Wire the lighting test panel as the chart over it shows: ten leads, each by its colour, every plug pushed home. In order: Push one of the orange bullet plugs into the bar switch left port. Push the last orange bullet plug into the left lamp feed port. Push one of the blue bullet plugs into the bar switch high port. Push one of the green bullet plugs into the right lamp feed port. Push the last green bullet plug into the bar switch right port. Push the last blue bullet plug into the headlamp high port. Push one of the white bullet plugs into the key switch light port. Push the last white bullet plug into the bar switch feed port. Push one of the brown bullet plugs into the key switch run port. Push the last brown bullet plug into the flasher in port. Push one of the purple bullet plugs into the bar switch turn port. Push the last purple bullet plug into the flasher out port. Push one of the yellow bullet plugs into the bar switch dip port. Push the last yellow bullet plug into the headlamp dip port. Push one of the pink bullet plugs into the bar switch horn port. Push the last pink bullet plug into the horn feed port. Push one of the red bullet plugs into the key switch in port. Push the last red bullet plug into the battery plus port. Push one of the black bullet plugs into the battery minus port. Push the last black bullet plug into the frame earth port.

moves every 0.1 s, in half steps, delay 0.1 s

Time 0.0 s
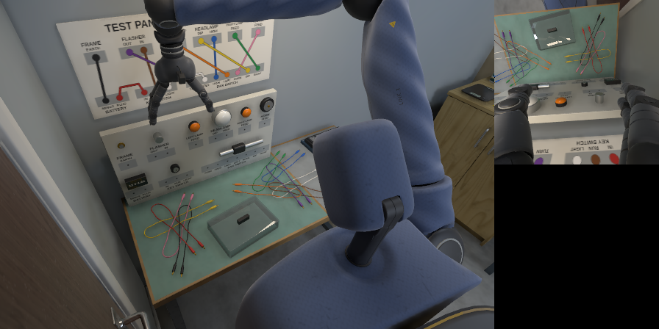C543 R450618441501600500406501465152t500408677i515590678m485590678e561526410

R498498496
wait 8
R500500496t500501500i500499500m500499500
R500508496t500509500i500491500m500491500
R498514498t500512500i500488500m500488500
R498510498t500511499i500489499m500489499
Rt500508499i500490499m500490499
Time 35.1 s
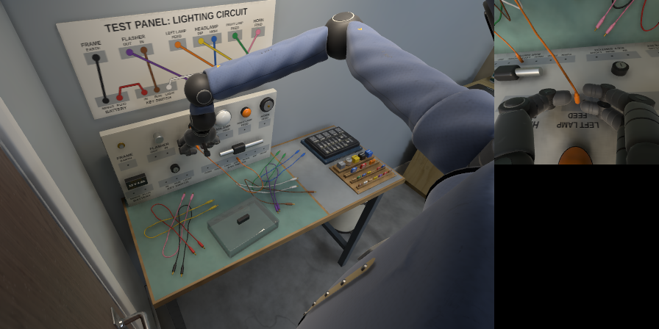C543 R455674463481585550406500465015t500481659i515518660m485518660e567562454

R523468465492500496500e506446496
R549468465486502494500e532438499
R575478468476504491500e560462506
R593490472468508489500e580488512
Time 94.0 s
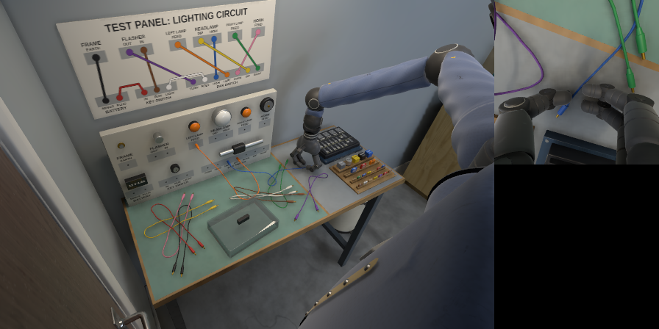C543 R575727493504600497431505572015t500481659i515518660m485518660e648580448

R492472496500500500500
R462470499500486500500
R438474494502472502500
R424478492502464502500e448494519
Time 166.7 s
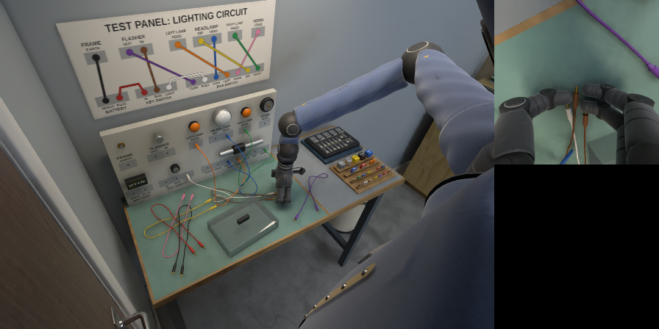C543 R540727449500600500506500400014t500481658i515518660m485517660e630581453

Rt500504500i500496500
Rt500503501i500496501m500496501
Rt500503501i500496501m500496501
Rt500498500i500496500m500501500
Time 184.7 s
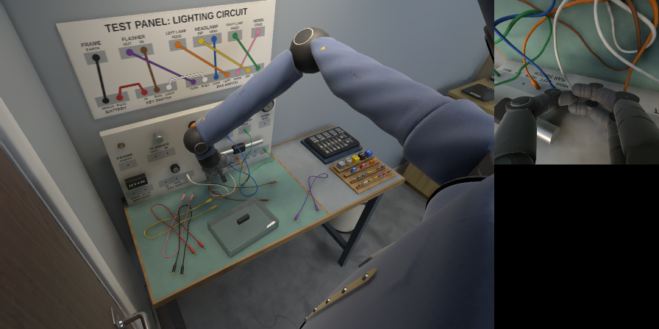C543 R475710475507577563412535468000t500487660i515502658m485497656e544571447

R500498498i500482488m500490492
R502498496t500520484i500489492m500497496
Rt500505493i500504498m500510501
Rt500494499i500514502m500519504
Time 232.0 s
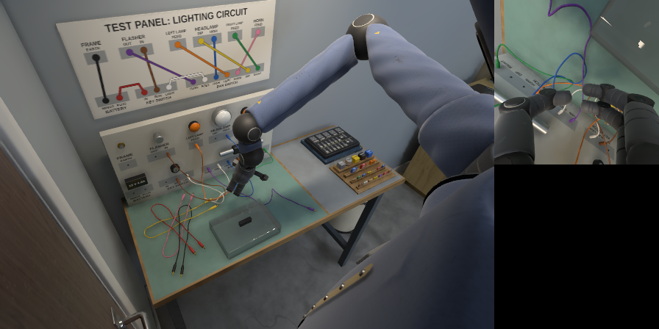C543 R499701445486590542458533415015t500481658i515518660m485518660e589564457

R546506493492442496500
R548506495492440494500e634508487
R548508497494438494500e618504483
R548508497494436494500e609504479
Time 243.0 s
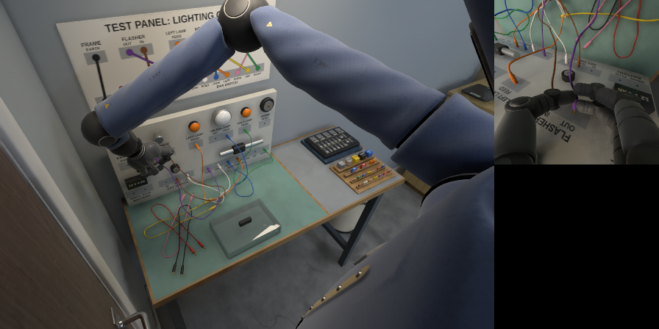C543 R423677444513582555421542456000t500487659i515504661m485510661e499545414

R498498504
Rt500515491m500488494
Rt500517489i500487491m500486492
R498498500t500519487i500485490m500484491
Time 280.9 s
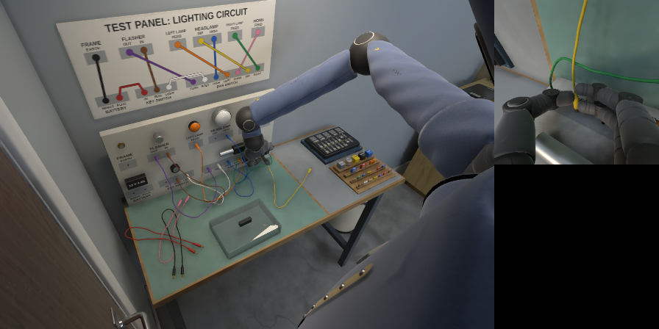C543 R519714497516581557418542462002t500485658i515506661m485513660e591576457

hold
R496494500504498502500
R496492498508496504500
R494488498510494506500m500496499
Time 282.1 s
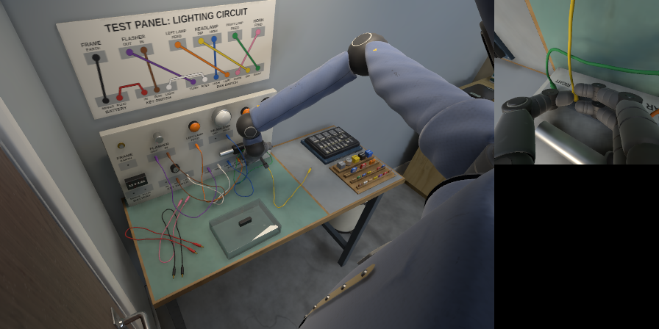C543 R516711498510572569415542469000t500484659i515505659m485507657e589577457

R488494514502502500500t500508497i500496499m500500501
hold
Rt500509496i500495498m500499501
R490494512
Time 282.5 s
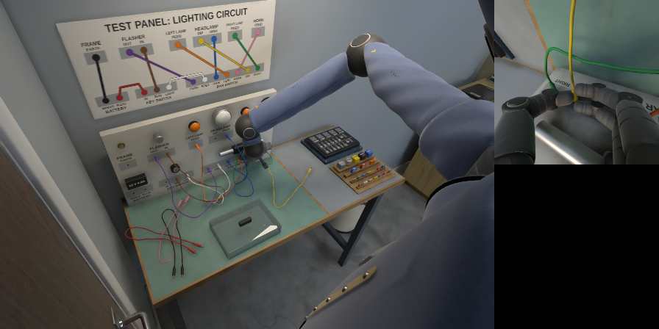C543 R516711498510572569415543468000t500484659i515505659m485507657e588577457

R494494504
R500494498t500510495i500494498m500499500
R500494496500504502500t500507496i500498498m500502500
Rt500501498i500506500m500507502
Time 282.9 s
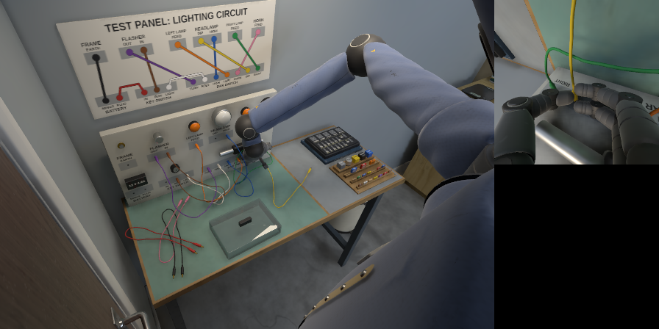C543 R516711498510571569415542469000t500485660i515506660m485506658e588577457

Rt500497499i500511501m500511503
Rt500496499i500512501m500512503
Rt500496500i500508501m500511503
Ri500503500m500508502
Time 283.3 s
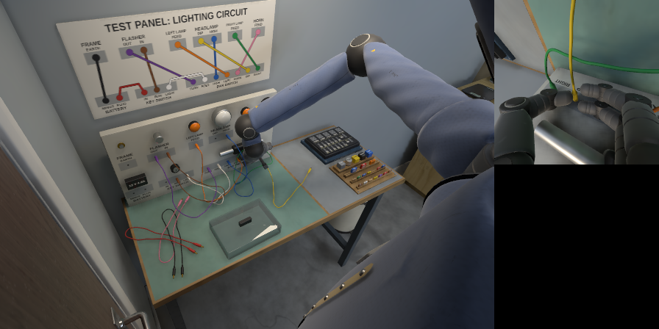C543 R516711498510572569415542469013t500481658i515517660m485516659e589577457

Rm500507502
R500496498500500500500
R504492490498494498500
R508488482496490496500t500501500
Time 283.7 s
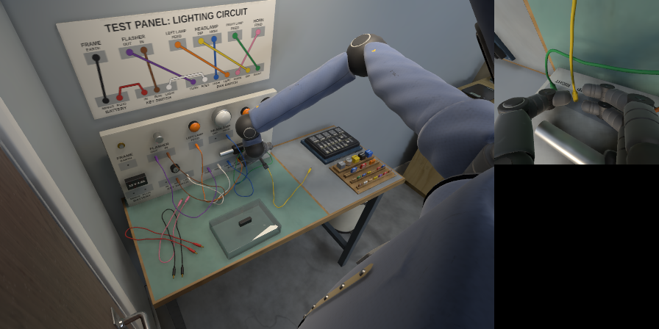C543 R516710497509572569415542467017t500480658i515518660m485521661e590577457

R511486476494488496500m500498500
R511486476494486498500m500496499e550498501
R508490484e538506499
Re516508500
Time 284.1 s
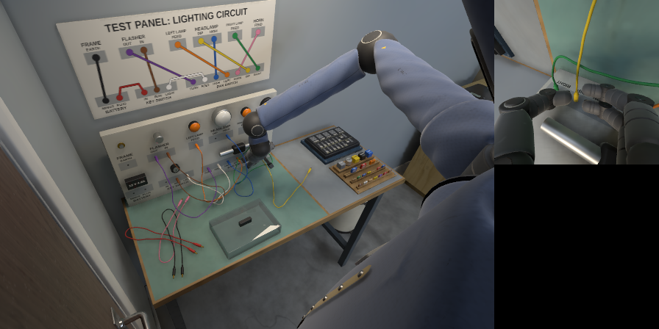C543 R518709493505574567419542459015t500481658i515518660m485520661e596575458

hold
hold
hold
hold
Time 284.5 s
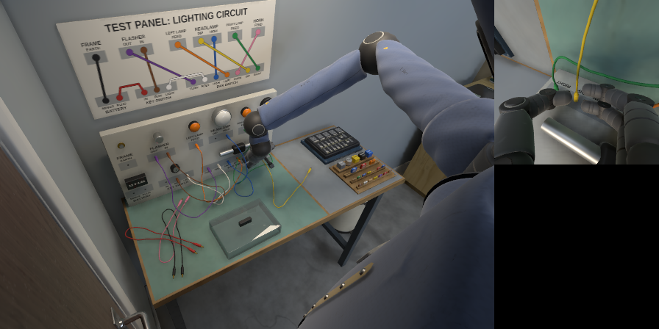C543 R518709493505575566419542459015t500481658i515518660m485518660e598576458

R502496496
R502496496
hold
hold
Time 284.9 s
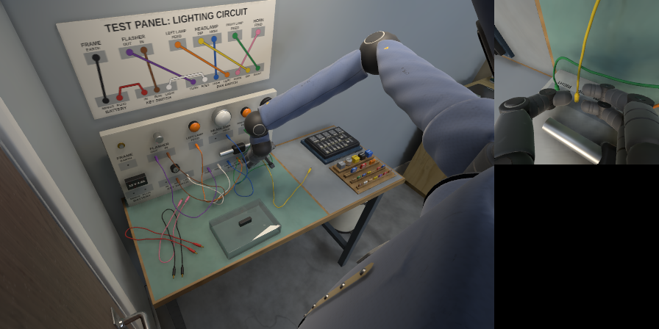C543 R518708493505575566419542459015t500481658i515518660m485518660e598575458

R500502502
R500508508
R498510512
R498510510
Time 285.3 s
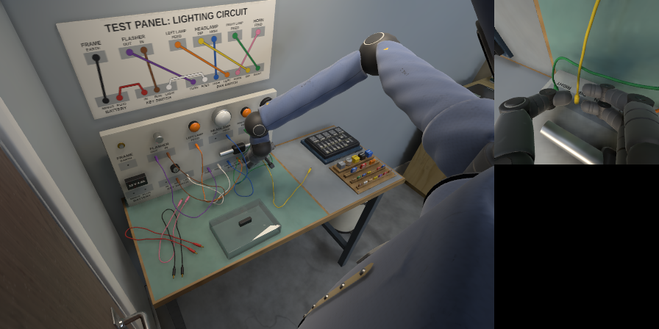C543 R518710495505575566419542459015t500481658i515518660m485518660e598576457

R498504504
hold
hold
Rt500504500i500495500m500495500
hold
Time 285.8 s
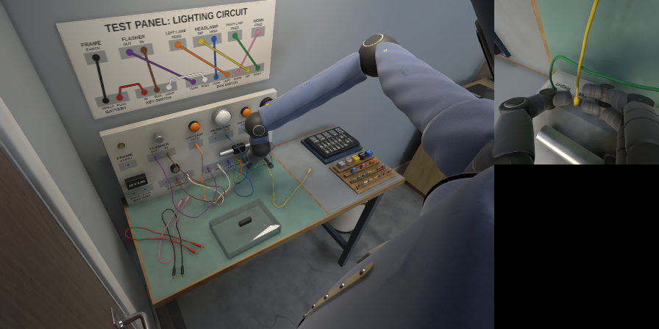C543 R518712496505575566419542459014t500481658i515518660m485518660e598577457

Rt500504500i500495500m500495500
Rt500503500i500495500m500495500
Rt500503500i500495500m500495500
Rt500504500i500495500m500498500
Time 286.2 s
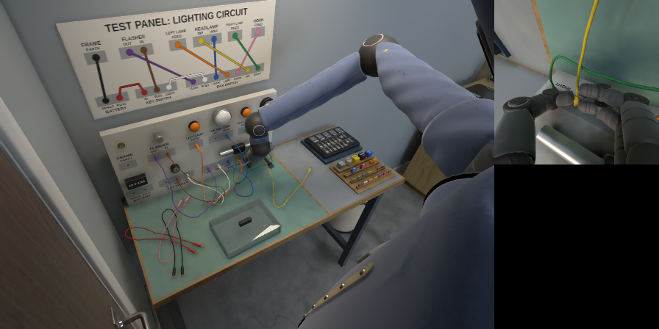C543 R518712496505575566419542459003t500486658i515511660m485512661e598577457

Rt500499500i500499500
Rt500509494i500492495m500490495
Rt500518487i500485490m500483490
Rt500525481i500480486m500477485
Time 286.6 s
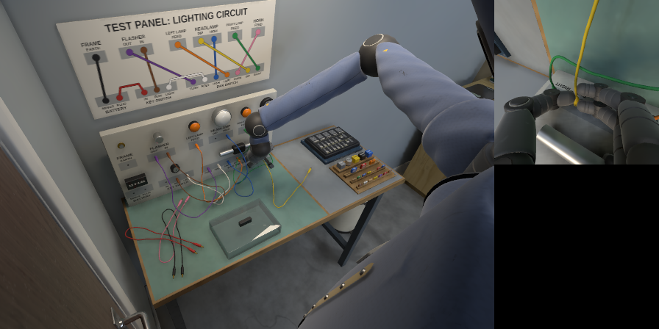C543 R518712496505575566419542459001t500487659i515508660m485512661e598577457

Ri500483488
Ri500484489m500476485
Rt500525481m500475485
Ri500484489
hold
R500498498
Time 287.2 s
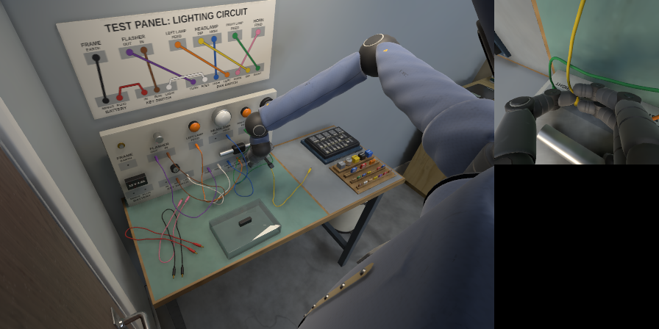C543 R518711496505574567419542459000t500488659i515503658m485512661e598577457

hold
hold
hold
R498496498502502500500
R498496498502504500500
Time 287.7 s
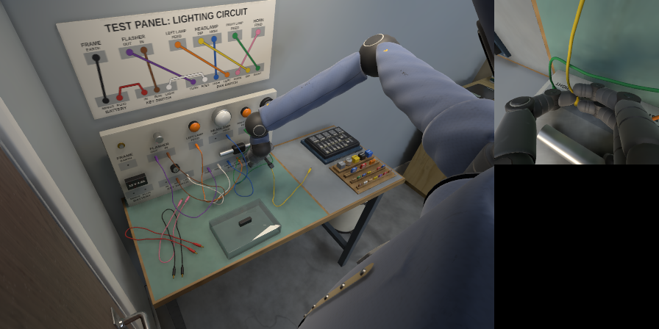C543 R518711496505574567419542459000t500488659i515503659m485513661e598577457

R498496498502506500500
R496494500502506500500
R494494504504508502500
R490496510504508502500
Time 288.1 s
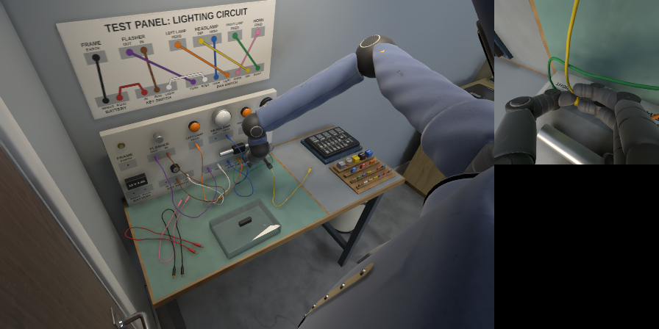C543 R518711496507573568417542463000t500488659i515503658m485513662e595578457

R488498514504508502500
R486498516504508502500
R486496516502506502500
Rt500525480i500485489m500474483
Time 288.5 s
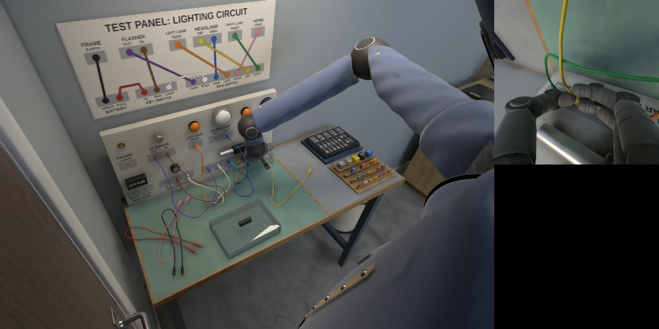C543 R517711497510572569415542469000t500488659i515502658m485513662e592580457

R488496516502502500500
hold
Rt500526481m500474484
R492494510
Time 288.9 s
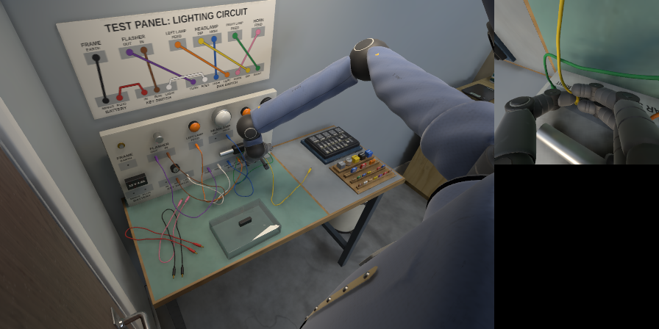C543 R517711497511572569415542469000t500488659i515501657m485513662e591580457

R498494500e500496500
R502494496t500523483i500488491m500476485
Rt500512491i500499497m500487492
Rt500498498i500512501m500500497
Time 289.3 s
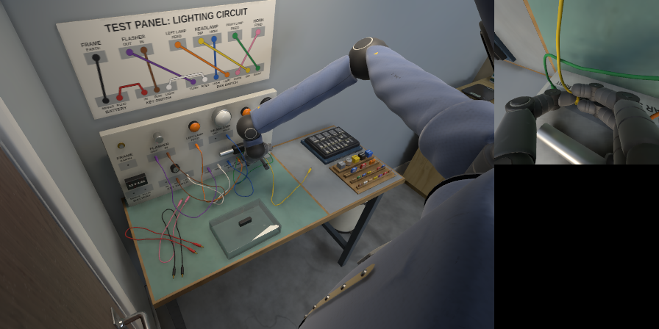C543 R517711497510572569415542469000t500488659i515501658m485513662e591580457

Rt500493500i500516503m500505498
Rt500492500i500517504m500506498
Rm500505500
Rt500498500i500503500m500502500
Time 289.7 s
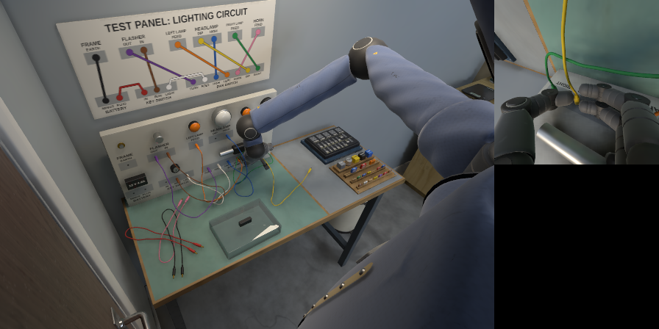C543 R517711497511572569414542470011t500482658i515515660m485516660e591580457

Ri500499500
R500494494
R500490490
R499480478
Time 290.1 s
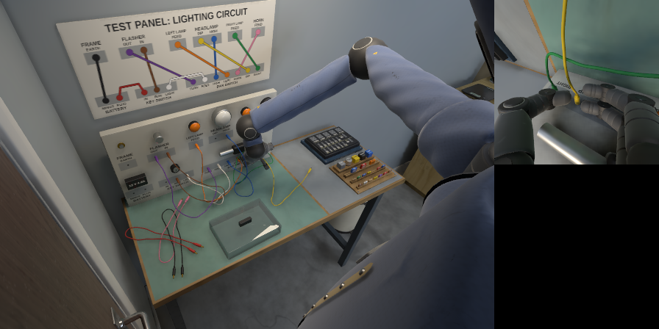C543 R517711497511572569414542470015t500480658i515518660m485518660e591579457

R499468464496500496500
R505458456490500492500e496474500
R519452451486500488500e492448500
R545460457482504486500e504442500
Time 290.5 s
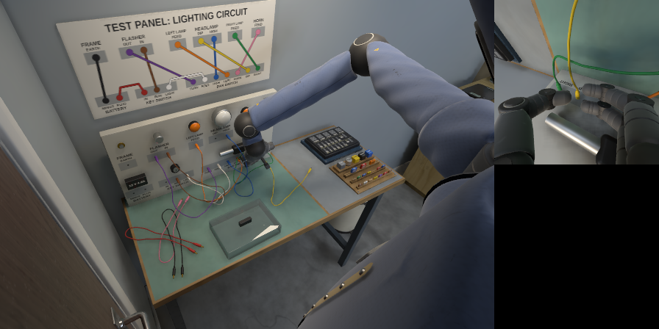C543 R518705491512574567416543468015t500480658i515518660m485518660e591576457

R573476468478510489500e538458501
R593496470476518493500e552458499
R603510459474526501500e564474498
R599518459474538507500e588504498
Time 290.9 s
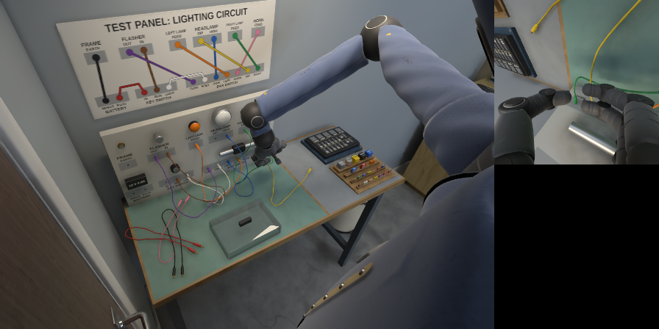C543 R532700483521582554416544467015t500480658i515518660m485518660e597563457

R595522476472548513500e612516493
R592528500471558521500e626528487
R589530524469566529500e639532478
R589534538473570535500e645534468
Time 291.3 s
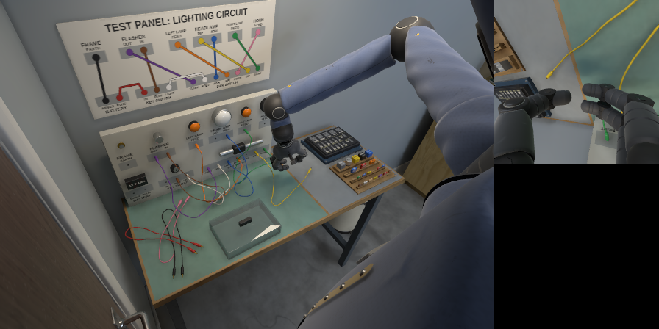C543 R556707478526594523404527496015t500480658i515518660m485518660e628567454

R591536540479572539500e653542456
R579536532485562534500
R561536520493546528500
R536534509496530518500
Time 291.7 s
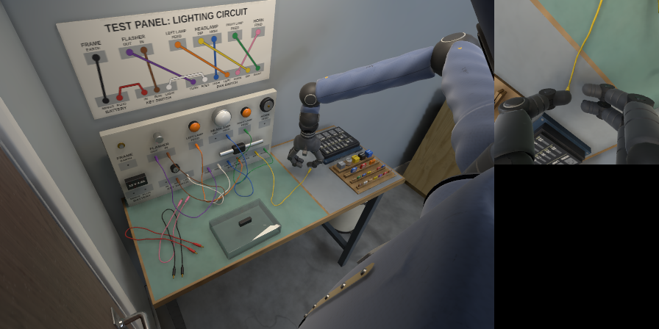C543 R572715485508600502408507538015t500480658i515518660m485518660e651573447

R514524504
R502512500
R498504496
hold
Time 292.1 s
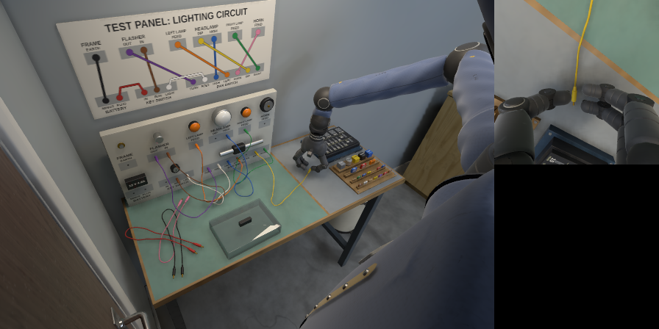C543 R576721486501600499413501549015t500480658i515518660m485518660e658577444

hold
R502496498
hold
hold
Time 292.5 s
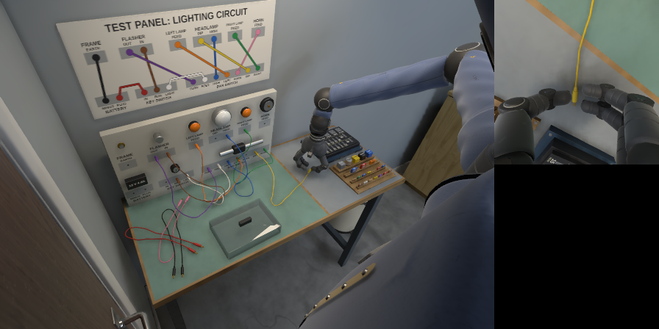C543 R577721486501600500413501549015t500480658i515518660m485518660e658577444

R496498498
hold
hold
hold
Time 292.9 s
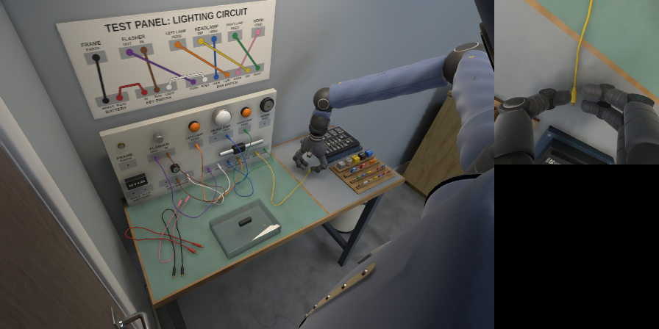C543 R576722486501600500413501549015t500480658i515518660m485518660e658577444

R504506494500502500500
R504516492500504500500
R502520494
R500520496
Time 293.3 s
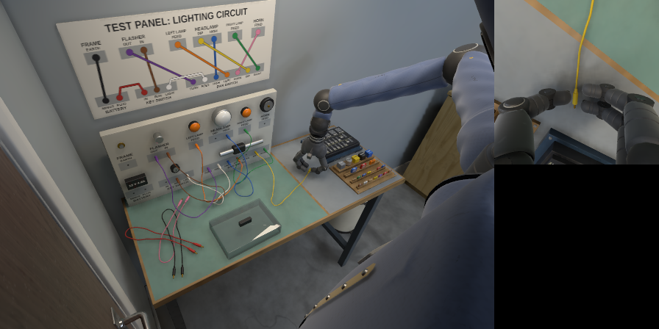C543 R577724485501600499414501551015t500480658i515518660m485518660e657579444

R500516496
R500510496
R500504496
Rm500500501
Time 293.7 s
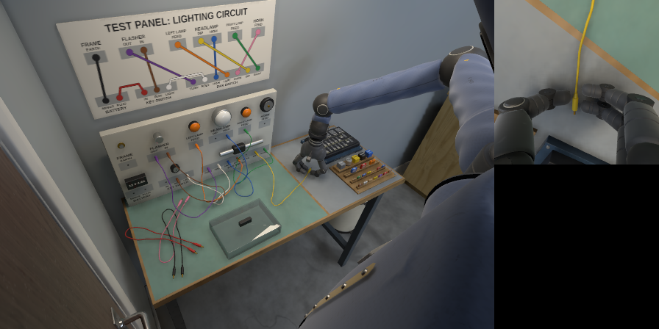C543 R576728485501600500414501551015t500480658i515517660m485518659e656580444

R502504496t500504501i500496501m500496501
hold
R502506496t500504500i500496500m500496500
Rt500504500i500495500m500495500
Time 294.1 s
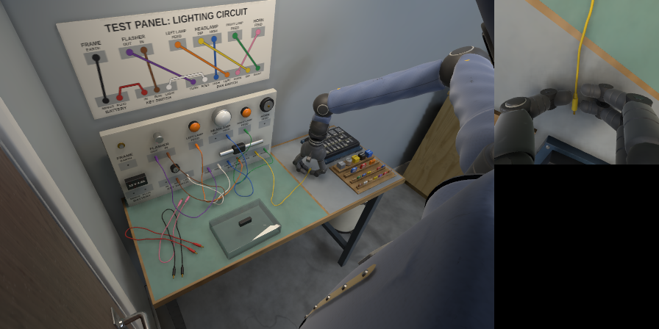C543 R576727485500600500414500551009t500483658i515515660m485515660e657580444

hold
Rt500503501i500496501m500496501
Rt500498501i500496501m500501501
R502506496500500500500i500496501
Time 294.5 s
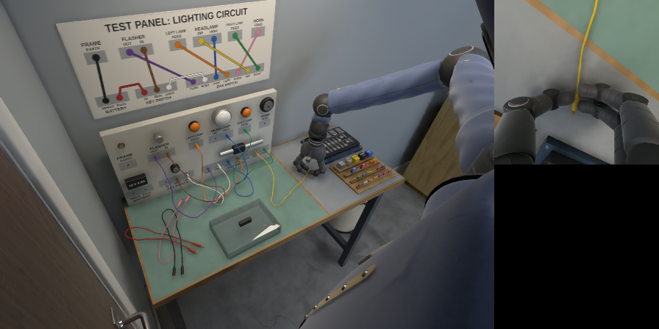C543 R576728486500600500414500551003t500486658i515511660m485512660e656580444

Ri500495500
R504506494
Ri500496501
Ri500496501
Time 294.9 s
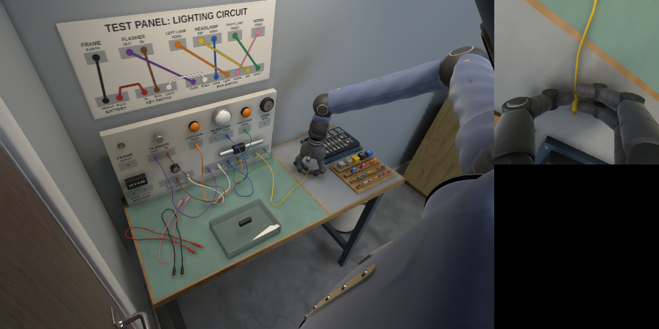C543 R576728486500600500414500551002t500485658i515507659m485512659e657580444

Rt500503499i500498499m500498499
hold
hold
Rm500498500
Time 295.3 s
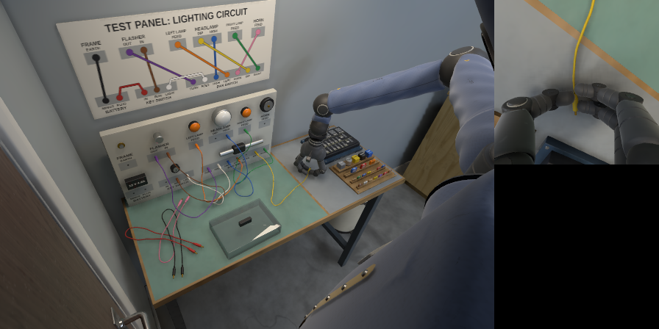C543 R576728486500600500414500551001t500486657i515506659m485512659e657580444

hold
Rt500504499i500498499m500497499
hold
hold
hold
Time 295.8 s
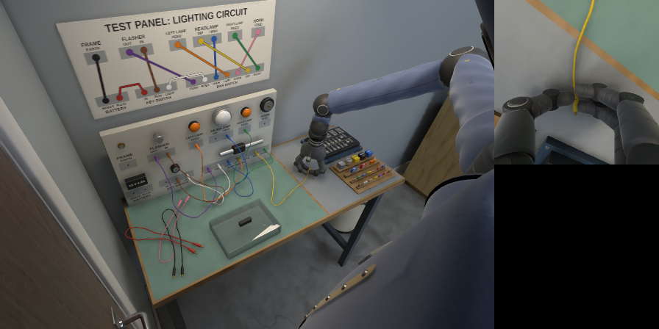C543 R576728486500600500414500551000t500486657i515506659m485512659e657580444

R504498496t500501500i500499500m500498500
R502490494
R496468492500498500500
R488442488500496500500t500502499i500498499
R469422477500490500500t500503499m500498499
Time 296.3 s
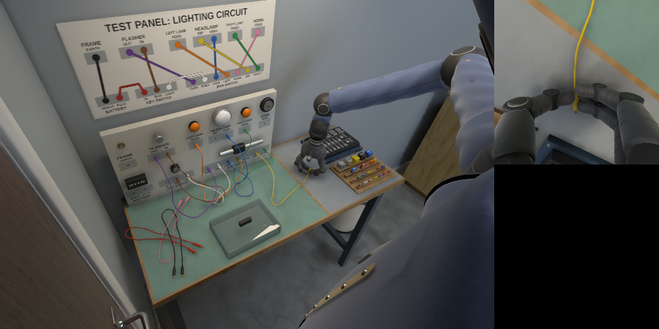C543 R576724485500600500413500550001t500486658i515507659m485512659e659578443

R449412461500484500500i500497499m500497499e490468506
R435412454500480498500t500504498
R425414448500476498500i500496499m500496499
R421418446498474498500t500505497i500496498
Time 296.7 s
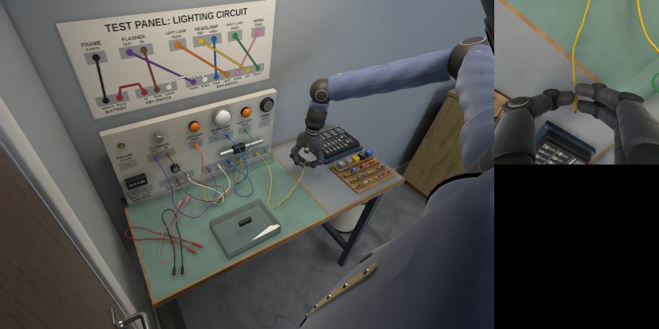C543 R564705477500600500408500538000t500486658i515506660m485512660e656571445

R421418446498474500500i500496498m500495498e456468517
R415424448498474500500t500506497i500495498e441462522
R411432452500474498500m500494497
R399442459500474500500t500507496i500495497
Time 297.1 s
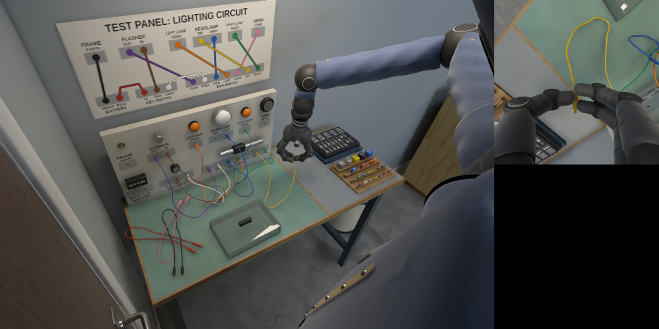C543 R548690467500600500402500522000t500486658i515505660m485511660e647565448

R391454461498476500500t500508496i500495497m500493497e407476524
R389458465498476500500i500494497e401474523
R387458465500474500500t500509495i500494496m500492496e398478519
R387460467502474500500i500493496e386452511
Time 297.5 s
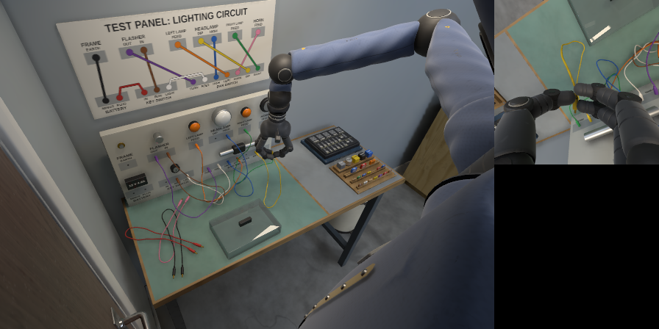C543 R525679459500600500400500502000t500487659i515505660m485511660e627558454

R389466469506476500500t500510494m500491496e386446505
R390472487518474504500e396462501
R394490507530472507500t500511493i500492495m500490495e412486500
R401504527542472513500t500512493e428502500
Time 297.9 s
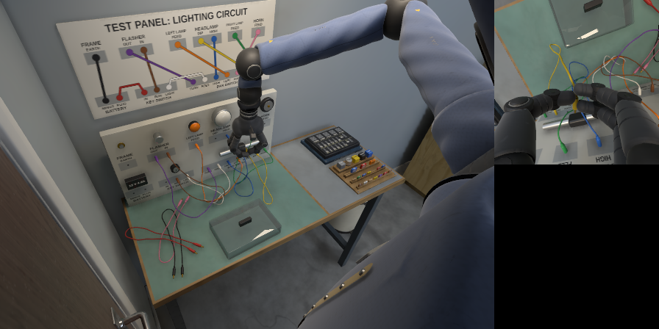C543 R500673455500600507402501482000t500487659i515504660m485511660e601548455

R411516540546474517500i500491495e446524501
R433520542538482513500m500489494e468536505
R455522537524490509500t500513492i500490494e480536505
R473516529512494508500m500488494e496526504
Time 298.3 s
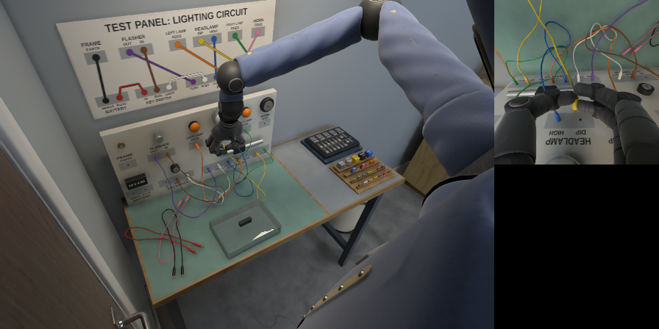C543 R480675463488593534407501464000t500487659i515504660m485511660e587551455

R488512516506498504500t500514491e500516502
R498504506i500489493m500487493e504510502
Rt500515490
Rt500514491i500490494m500488494
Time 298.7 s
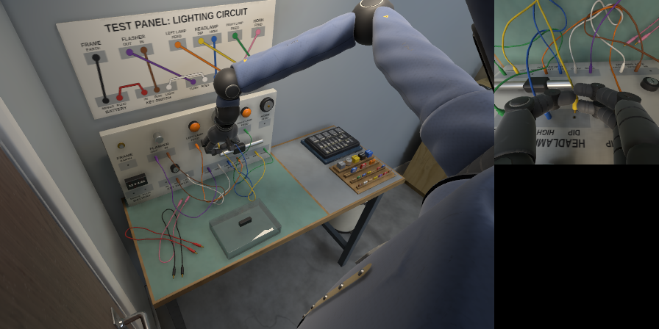C543 R476678468484591539408501462000t500487659i515504660m485511660e585553456

R502498498t500513492
hold
hold
hold
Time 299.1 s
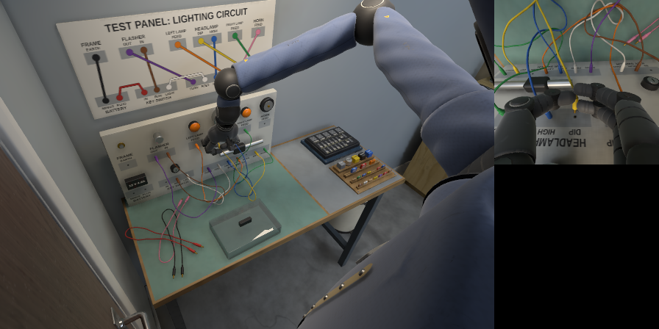C543 R476679469484591539408500462000t500487659i515504660m485511660e585553456

R502498496
hold
hold
hold
R494492504
